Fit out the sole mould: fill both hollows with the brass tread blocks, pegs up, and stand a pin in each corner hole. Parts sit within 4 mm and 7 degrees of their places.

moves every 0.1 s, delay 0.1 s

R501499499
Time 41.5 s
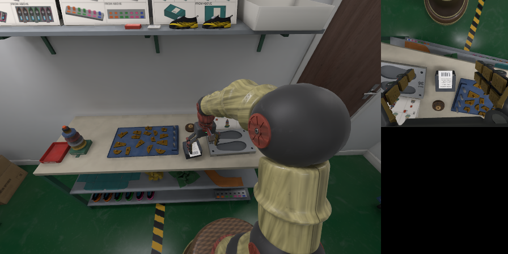C546 R516662371501600500404501471132e534536285

B502501500
B506503500
B512507500
B518510500
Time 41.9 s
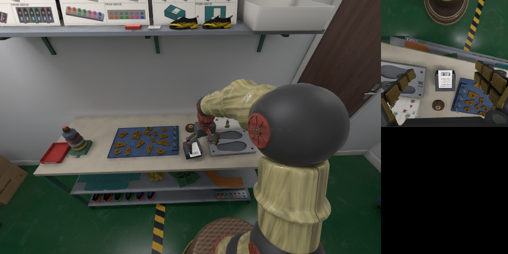C546 R516662372500600500404500471132e534536285

B524513500
B529516500
B534519500
B538521500
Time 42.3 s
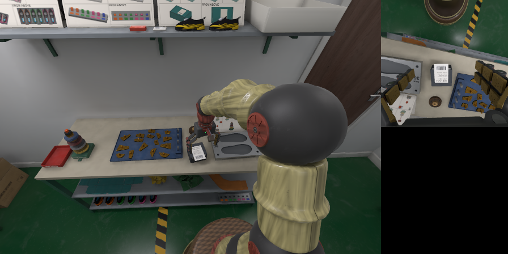C546 R516662372500600500404500471132e535536284

B541523500
B543524500
B544525500
B545525500
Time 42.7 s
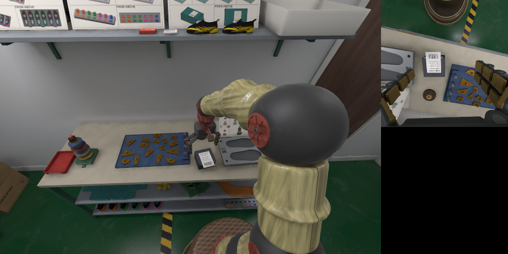C546 R516662372501600500404501471132e536536283

B544524500
B542523500
B540522500
B537521500
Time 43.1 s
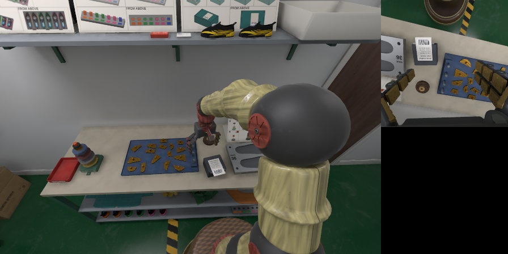C546 R516662371501600500404501471132e536536283

B533518500
B528515500
B522512500
B516509499
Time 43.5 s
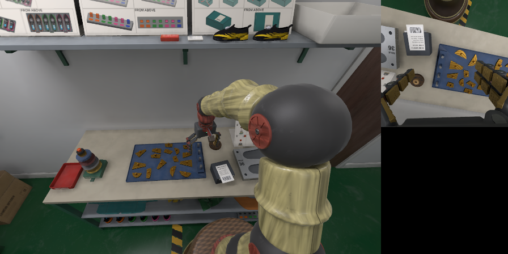C546 R517662371501600500404501471132e536536283

B510506499
hold
hold
hold
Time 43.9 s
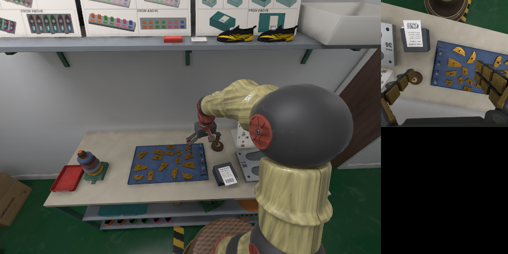C546 R517662371501600500404501471132e535536284

hold
hold
R496499504500500500460
R491500509500500500460
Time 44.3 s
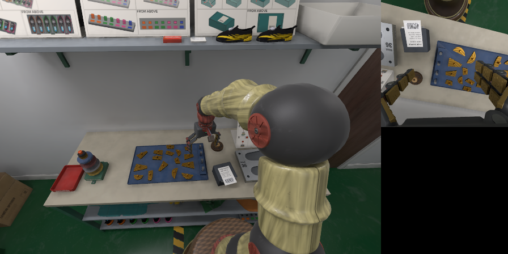C546 R516662371501600500404501471132e534536285

R483506518500500500460
R477514526
R473523530500500501460
R472528531501501501460
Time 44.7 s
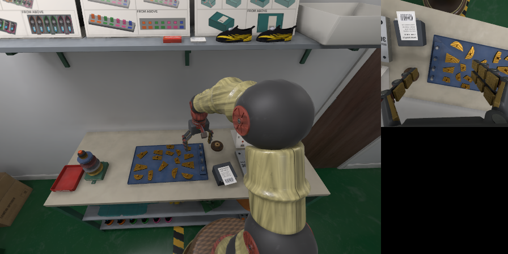C546 R508666380501600499404501471117e531539293

R471530530501501501460
R471530529501501500460
R471530530501500501460
R471531530501500501460
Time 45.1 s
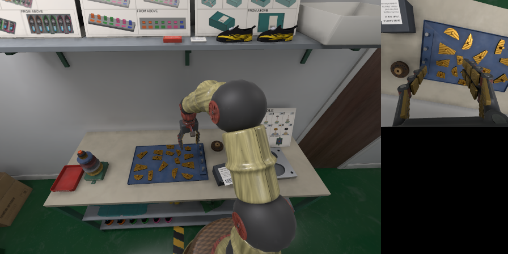C546 R496679392501600499404501472080e523548309

R471530531501500501460
R472529530501501501460
R475525528502501501464
R479520523
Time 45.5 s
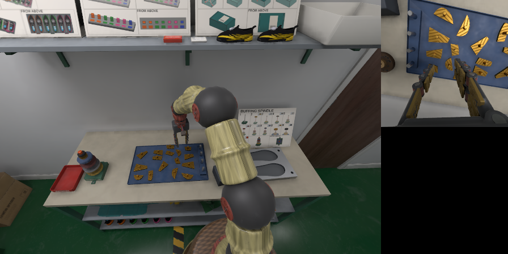C546 R484692405501600499404501473044e515560323

R485512516501500501500
R492505509
R498501504
hold
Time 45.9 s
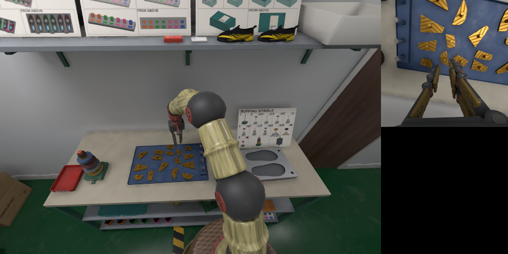C546 R479697411501600499404500473021e511568330

R501498499
hold
hold
hold
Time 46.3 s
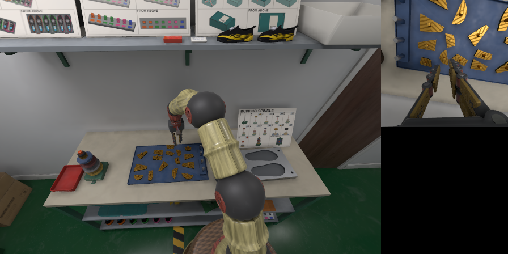C546 R478697411500600500404500473021e511568330

R502498499
R503497499
hold
hold
hold
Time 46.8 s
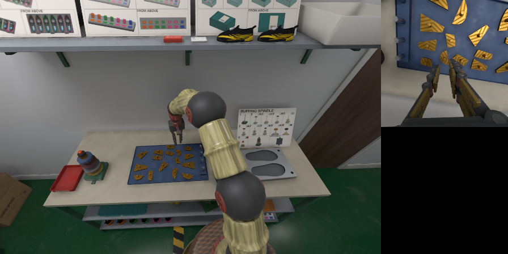C546 R479697411500600500404500473021e511567330

R499505504
R498513508500501500500
R499525506
R501532502
R502536499
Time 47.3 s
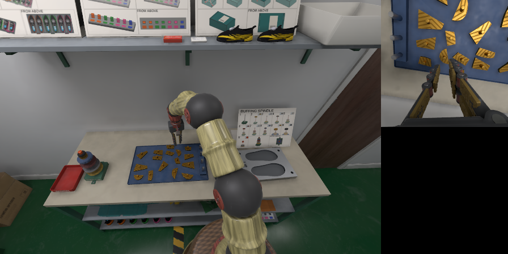C546 R478703414501600499403500474021e509572334

R502534499
R501528498
R501519499
R501509499
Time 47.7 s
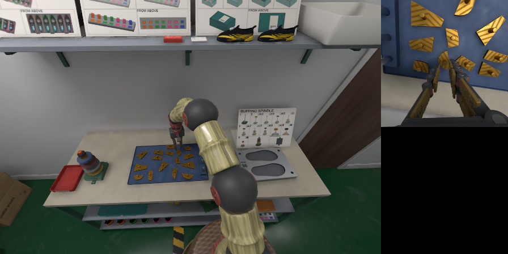C546 R478717413501600499403500474021e508580338

hold
hold
hold
R501506499
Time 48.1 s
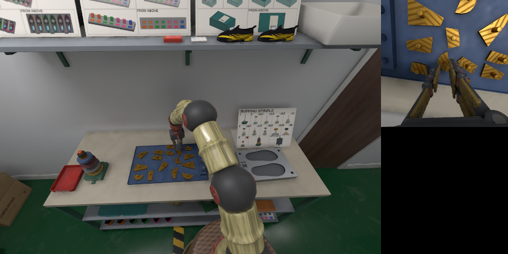C546 R478720413500600500403500474021e507581339

R501514499
R502517499
R501513500501500500486
R501506499
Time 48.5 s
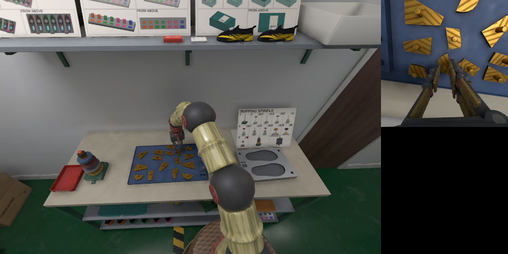C546 R478725413501600499403500474021e507584341

R501502498
hold
hold
hold
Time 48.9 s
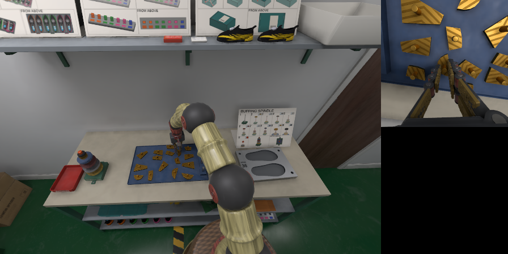C546 R478727413501600500403501474013e506585341

R501498500
R501491499
R502482499500500501497
R507470499500503501497
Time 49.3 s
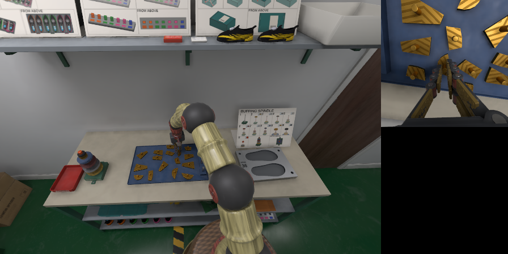C546 R478726413501600500403501474010e507585341

R515462498500506500500
R526457497500513500500
R536459496500519500500
R542467496499526500500
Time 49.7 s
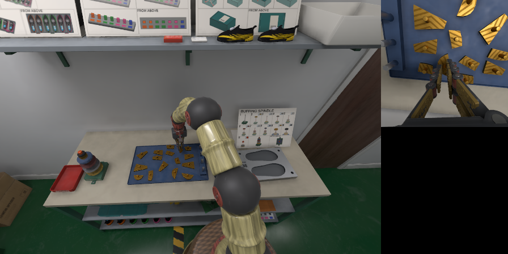C546 R483713412500600500401500483010e511575336

R544476495499530500500
R544487495499533500500
R544494495499534499500
R544498495499534499500
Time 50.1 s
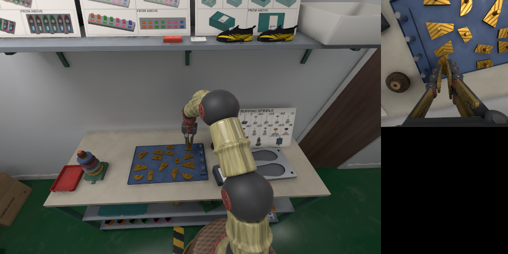C546 R500703411499600500403499523010e521567331

R544498495500534499500
R545498495500534500500
R544498494500534500500
R544498495500534499500
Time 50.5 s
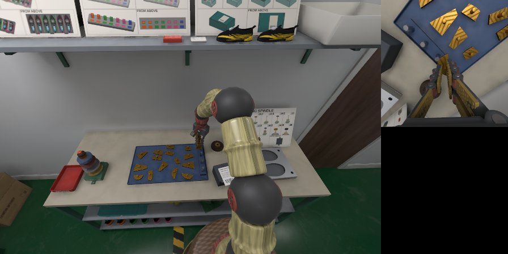C546 R518703409500600500425500566010e530564330

R543497495500534499500
R543498494500534499500
R543498495500534500500
R543498495500534500500
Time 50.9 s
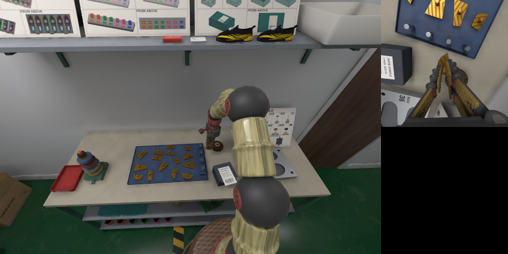C546 R535703407500600500464500593010e538563329

R543498495500534499500
R543498494499534499500
R543498494500534499500
R543498495500534500500
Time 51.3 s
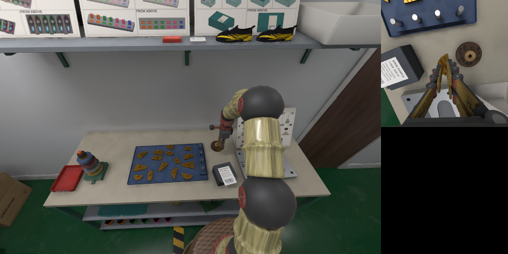C546 R553703406500600500512500599010e546562328

R542498495500533499500
R542498495500533499500
R542498494500534499500
R542498494500534500500
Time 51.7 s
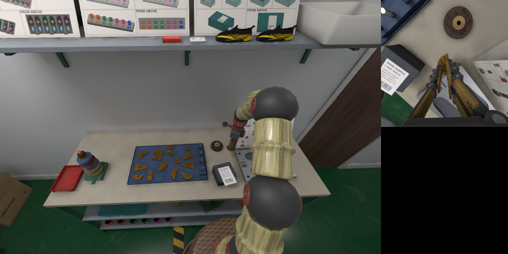C546 R570703404499600500557500582010e555563327

R542499495500534499500
R542507495500534499500
R541515495500533499500
R538521495500528500500
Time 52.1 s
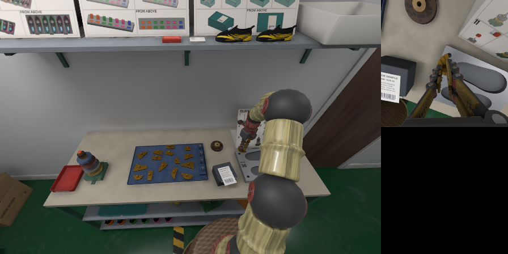C546 R588704402499600500589500546010e563565327

R532520496500523499500
R522514496500516499500
R512507497500510499500
R505501498
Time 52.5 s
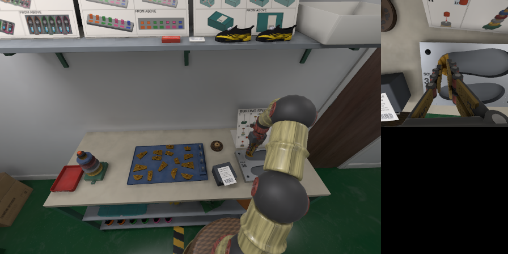C546 R601713400499600500599501514010e571571330

R501499498500502499500
hold
hold
hold
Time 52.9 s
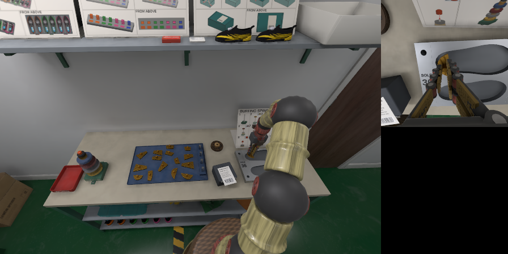C546 R603714400500600500600500509010e572572330

hold
R498497499
hold
hold
R499498498
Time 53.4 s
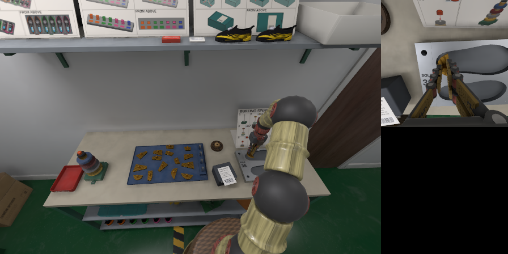C546 R602714400500600500600500509010e572572330

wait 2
R500502498
R501507497
R501512497500501500500
R500513498
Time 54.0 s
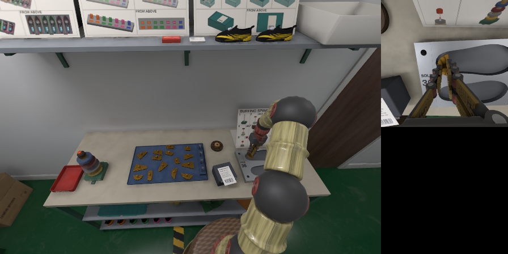C546 R603716400500600500600500509010e572573331

R499511499
R499508499
R498506498
R497505497
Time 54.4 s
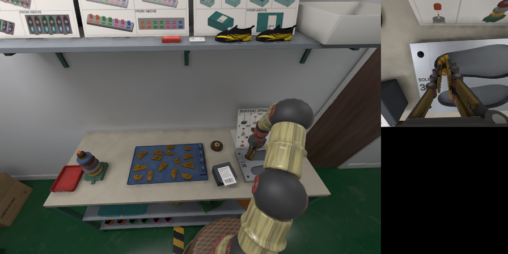C546 R603721400500600500600500508010e573576333

R496503498
R495500498
R495499498
R496498498
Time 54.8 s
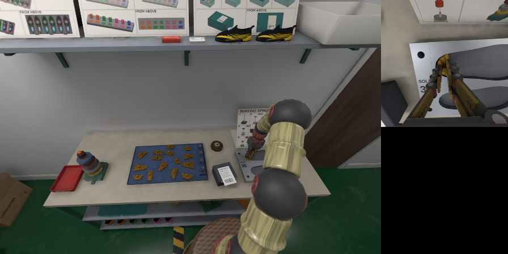C546 R601724399500600500600500508010e573577333

R497499499
hold
hold
R499500498500500500511
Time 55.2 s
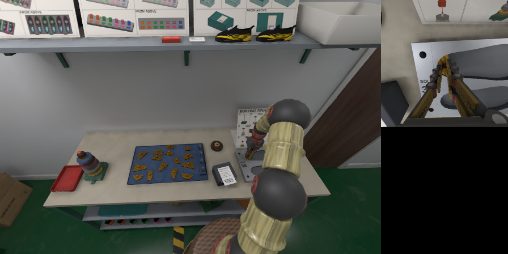C546 R601724399500600500600500508010e572577334

R499501498
hold
hold
hold
R499497499
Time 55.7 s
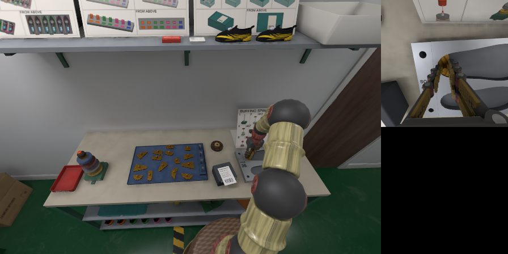C546 R601724399500600500600500508020e572577334

R499491499
R498481499501499500500
R493469500501497500500
R485462500500494500500
